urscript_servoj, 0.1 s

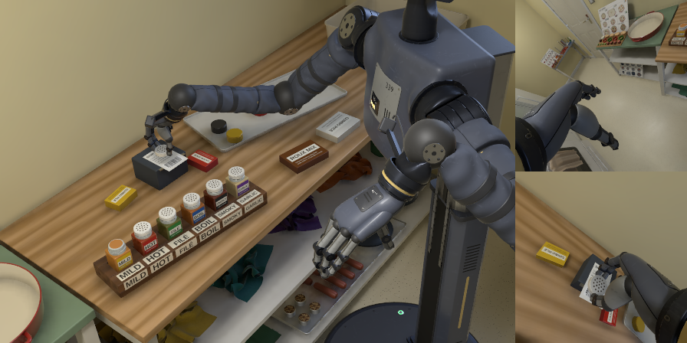R joints 28 30 -12 88 1 -93 59, 585 -427 140, -1 0 -100, 55 -84 0, 37, tips 15 19 124, 24 71 126, 7 72 125, -10 42 56, -22 42 51. L joints -21 80 65 121 89 -98 22, 373 440 463, 0 0 -100, -100 0 0, 96, tips 15 12 123, 21 -106 124, 4 -106 125, -13 -107 122, -28 -104 102. Torso joints 807. Base. Camera 692 1162 1238, -18 -77 -61, -96 28 -6
servoj([0.4926, 0.5284, -0.2088, 1.5402, 0.0169, -1.6315, 1.0352]) # right
rq_move(156) # right
set_thumb([0.015, 0.019, 0.124]) # right
set_index([0.024, 0.071, 0.126]) # right
set_middle([0.007, 0.072, 0.125]) # right
set_ring([-0.010, 0.042, 0.056]) # right
set_little([-0.022, 0.042, 0.051]) # right
servoj([-0.3681, 1.3936, 1.1377, 2.1174, 1.5520, -1.7179, 0.3882]) # left
rq_move(0) # left
set_thumb([0.015, 0.012, 0.123]) # left
set_index([0.021, -0.106, 0.124]) # left
set_middle([0.004, -0.106, 0.125]) # left
set_ring([-0.013, -0.107, 0.122]) # left
set_little([-0.028, -0.104, 0.102]) # left
set_torso([0.807])
set_base([0.000, 0.000, 0.0000])

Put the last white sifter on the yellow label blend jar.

servoj([0.5576, 0.4506, -0.2865, 1.5001, 0.0021, -1.5937, 0.9912]) # right
rq_move(196) # right
set_thumb([0.016, 0.031, 0.122]) # right
set_index([0.024, 0.065, 0.124]) # right
set_middle([0.006, 0.066, 0.124]) # right
set_ring([-0.011, 0.043, 0.056]) # right
set_little([-0.021, 0.041, 0.051]) # right
set_base([0.000, 0.000, 0.0002])
